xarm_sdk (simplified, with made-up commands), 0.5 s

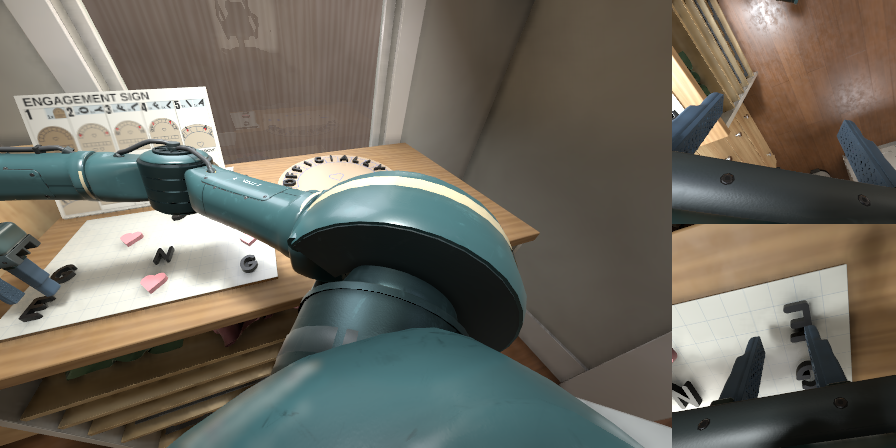R 600 -124 873, -2 -2 -100, 82 57 -2, 40. L 378 175 1136, 0 0 -100, 0 100 0, 110. Base. Head -72 40. Camera 56 -81 1196, 24 -73 -64, -95 -31 0
right.set_servo_cartesian([600.1, -123.5, 873.4, -178.6, 0.1, 124.8])
right.set_gripper_position(306)
left.set_servo_cartesian([378.0, 175.4, 1135.6, 180.0, 0.0, -179.9])
left.set_gripper_position(850)
base.move(0.0, 0.0, 0.0)
head.move(-71.8, 40.1)

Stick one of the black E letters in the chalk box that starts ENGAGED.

right.set_servo_cartesian([611.2, -109.4, 868.7, -179.2, -0.1, 125.1])
left.set_servo_cartesian([377.9, 175.5, 1135.6, 180.0, 0.0, -179.9])
base.move(-0.1, -0.2, 0.0)
